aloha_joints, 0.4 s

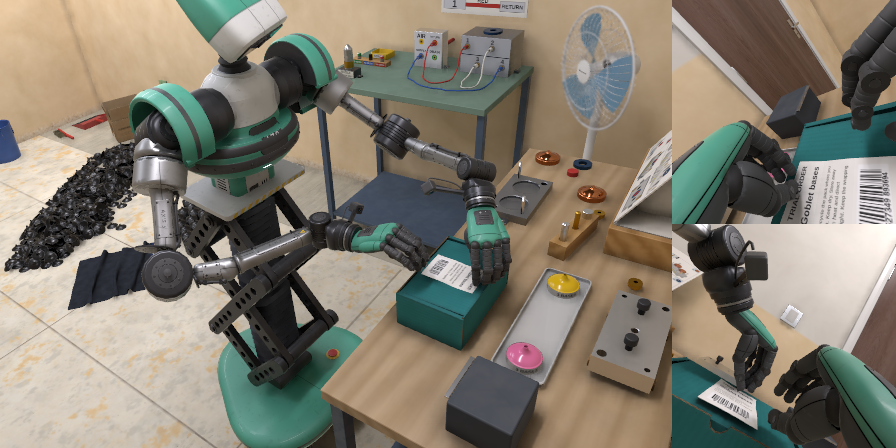R joints 36 38 -68 115 -47 -59 93, 527 -33 977, 80 16 -58, 58 4 81, 15, tips 15 32 125, 20 62 126, 4 61 125, -12 62 122, -28 64 110. L joints 54 18 -41 70 68 -52 -31, 636 13 953, 19 -25 -95, -56 77 -31, 4, tips 16 -38 124, 21 -57 126, 4 -56 125, -13 -57 122, -28 -59 109. Torso joints 300. Base. Camera 966 -758 1651, -56 62 -56, 78 62 -9
[0.946, 0.318, -0.723, 1.221, 1.179, -0.911, -0.533, 0.04, 0.016, -0.038, 0.124, 0.021, -0.057, 0.126, 0.004, -0.056, 0.125, -0.013, -0.057, 0.122, -0.028, -0.059, 0.109, 0.626, 0.659, -1.188, 2.009, -0.825, -1.029, 1.615, 0.15, 0.015, 0.032, 0.125, 0.020, 0.062, 0.126, 0.004, 0.061, 0.125, -0.012, 0.062, 0.122, -0.028, 0.064, 0.110, 0.300, 0.000, 0.000, 0.000]

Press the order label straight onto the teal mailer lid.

[0.942, 0.312, -0.724, 1.197, 1.184, -0.902, -0.555, 0.14, 0.010, -0.028, 0.126, 0.021, -0.056, 0.125, 0.004, -0.057, 0.125, -0.013, -0.058, 0.122, -0.028, -0.060, 0.109, 0.661, 0.692, -1.164, 1.949, -0.685, -0.995, 1.536, 0.16, 0.015, 0.031, 0.125, 0.021, 0.062, 0.126, 0.004, 0.061, 0.125, -0.012, 0.062, 0.122, -0.028, 0.064, 0.109, 0.301, 0.000, 0.000, 0.000]
